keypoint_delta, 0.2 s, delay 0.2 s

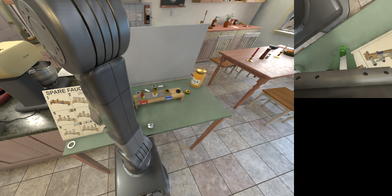R -170 591 302, -1 100 0, -97 -1 24, 14. Base. Head -14 46. Camera 662, 0 72 70, 100 0 0

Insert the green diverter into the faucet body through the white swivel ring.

R570456552487499504513500498 B500500500
